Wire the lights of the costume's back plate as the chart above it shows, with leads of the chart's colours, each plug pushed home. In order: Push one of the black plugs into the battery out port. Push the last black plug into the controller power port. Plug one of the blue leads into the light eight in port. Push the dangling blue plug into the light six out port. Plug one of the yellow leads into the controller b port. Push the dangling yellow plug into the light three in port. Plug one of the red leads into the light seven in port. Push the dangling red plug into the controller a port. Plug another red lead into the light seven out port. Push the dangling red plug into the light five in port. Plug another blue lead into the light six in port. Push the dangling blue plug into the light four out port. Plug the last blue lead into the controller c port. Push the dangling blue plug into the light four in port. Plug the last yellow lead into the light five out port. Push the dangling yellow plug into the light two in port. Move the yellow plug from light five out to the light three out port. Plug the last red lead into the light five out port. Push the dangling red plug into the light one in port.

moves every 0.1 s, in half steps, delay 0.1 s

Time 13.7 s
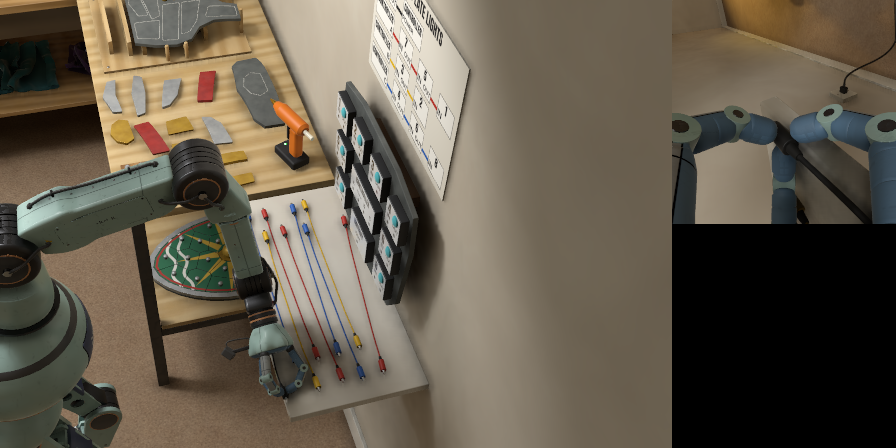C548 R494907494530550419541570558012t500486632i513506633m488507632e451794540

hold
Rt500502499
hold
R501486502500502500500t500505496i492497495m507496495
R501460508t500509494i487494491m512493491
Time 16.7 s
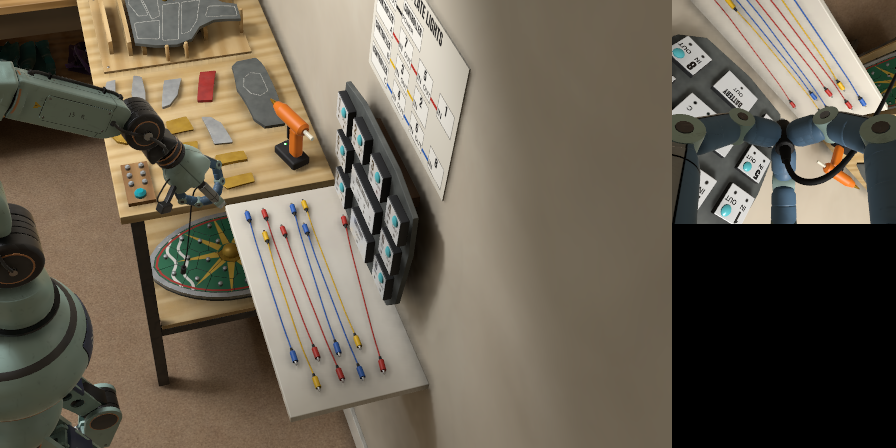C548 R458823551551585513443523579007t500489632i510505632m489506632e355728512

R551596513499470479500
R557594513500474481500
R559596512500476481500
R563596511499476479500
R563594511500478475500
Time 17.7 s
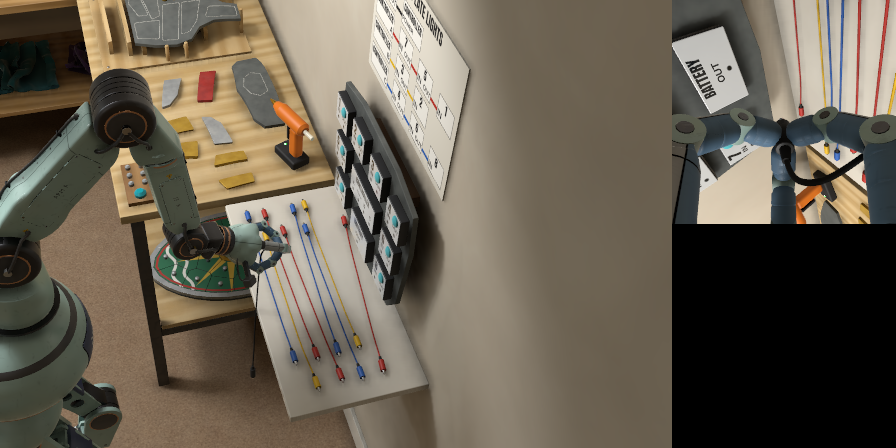C548 R493870561579551535439563548007t500489632i510505632m489506632e423750533

R597526525487506441500
R590514525494510451500
R581510522501508464500
R565506519501504479500
R551502513503502489500
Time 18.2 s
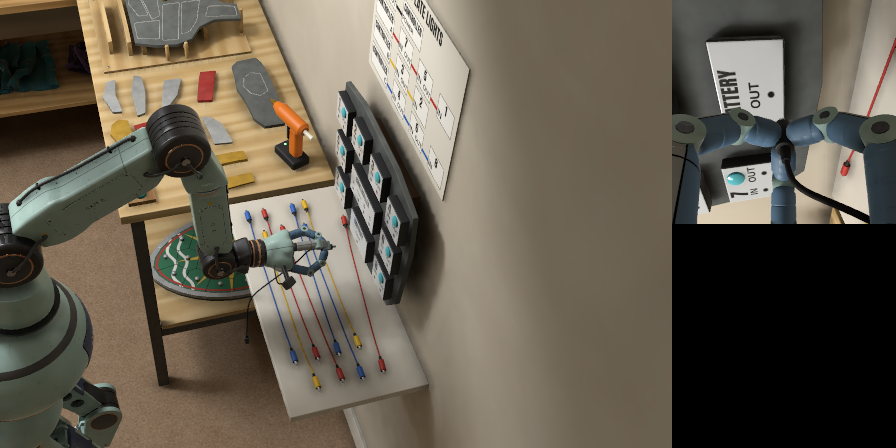C548 R517874568595515528473586544007t500489632i510505632m489506633e442778545

R534502508
Rt500515489i480489482m521488481
Rt500512492i483491487m518490486
hold
hold
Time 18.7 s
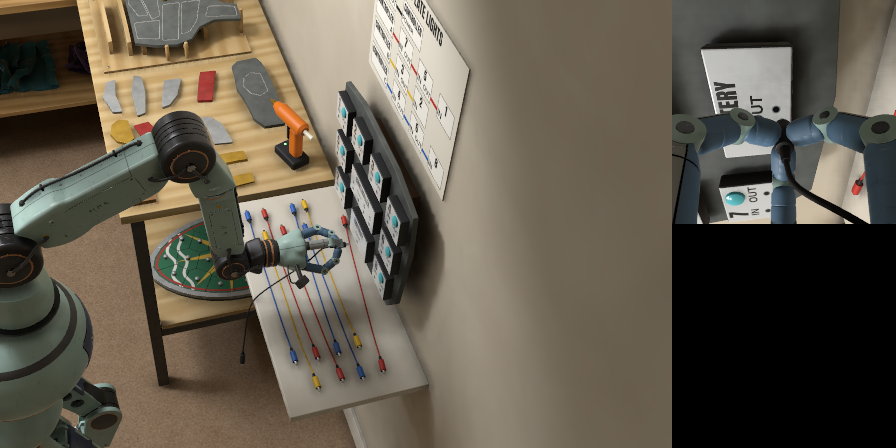C548 R522874570595512528476586545007t500489632i510505632m489506633e444782545

R509498501501494491500t500512491i483491486
R515498501503488484500
R515500501503490489500t500513490i482490485m519490484
R516500503t500512491i483491486m518490485
R516500505
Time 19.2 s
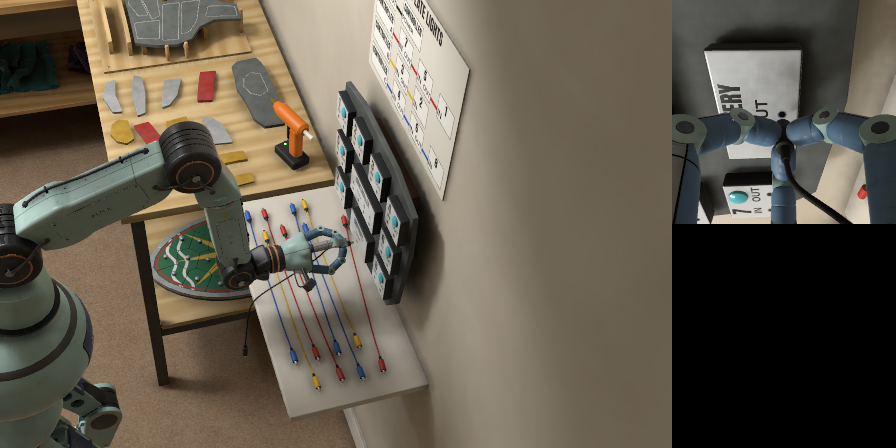C548 R525873570594504534480587545007t500489632i510505632m489506633e447786543

R516500505
R516500505
R519500506t500514490i482489484m520489483
R521500508t500515489i480488482m521488481
R523500507t500517487i478487479m523487478
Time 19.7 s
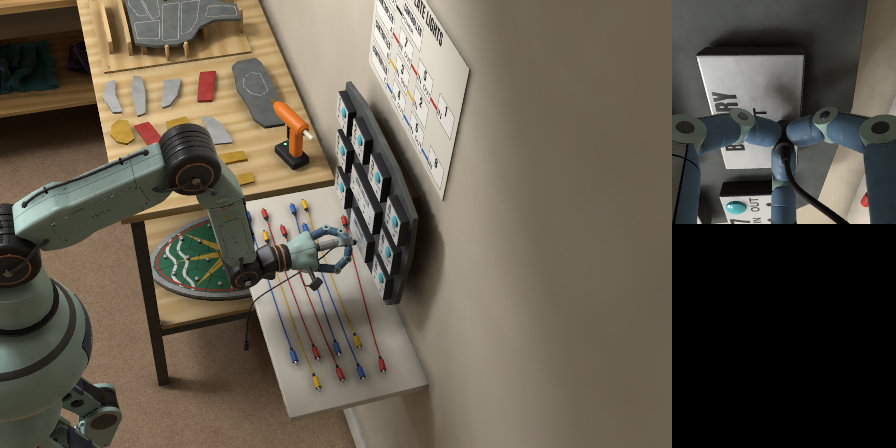C548 R528873571594504534480587545007t500489632i510505632m489506633e448788543

R521500506
Rm523487479
hold
hold
hold
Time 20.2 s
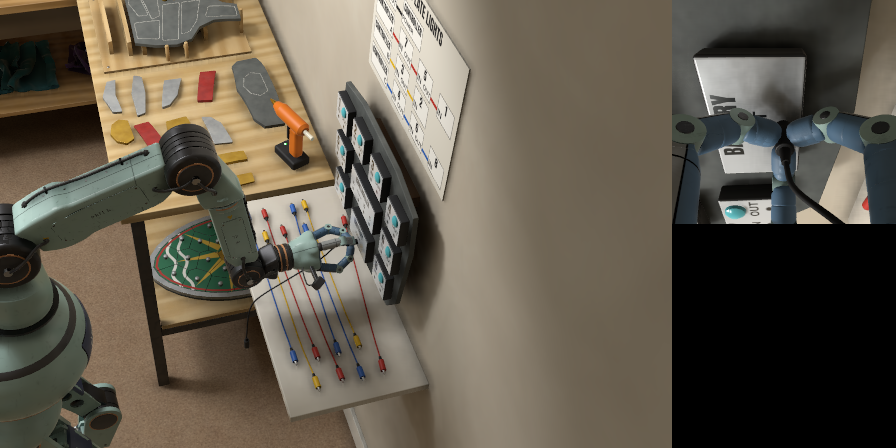C548 R529873571594504534480587545007t500489632i510505632m489506632e448788543

hold
R509500503t500511492i484491488m517491487
R504500501t500503499i496497498m505497498
R502500499t500498500i501501500m499501500
R499500498t500496500i503502500m497502500
R495500497t500493500i506504500m495503500
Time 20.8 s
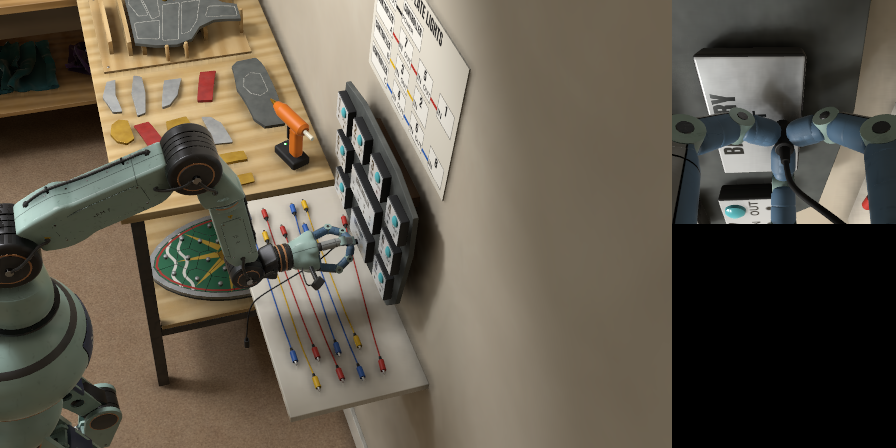C548 R529873571594504534480587545008t500488632i510506632m488506633e448788543

R488500496t500492500i508505500m494504499
R477498493t500495500i506503500
R465498490501500502500t500495500i505503500m496503500
R449500485500500506500t500495500i504502500m496502500
R436500483497500518500
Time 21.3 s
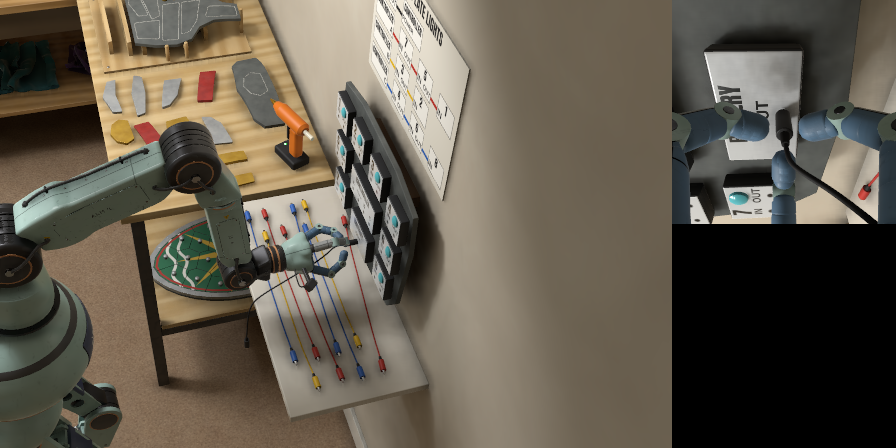C548 R524873570594505534480587545026t500479632i518510632m481511632e447786543

R429496481494502540500
R426496480492504559500
R425496476492506566500
R420500476491508568500
R413506474493512568500
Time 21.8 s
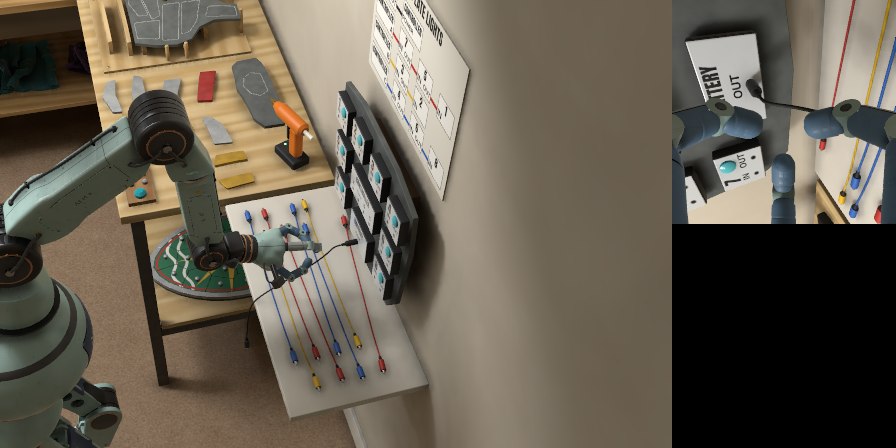C548 R505874564586541530449575542033t500475632i521512632m479512632e434763540

R406512472496516564500
R411528472500518552500
R417546473503520541500
R425562472503520535500
R435576475504520530500
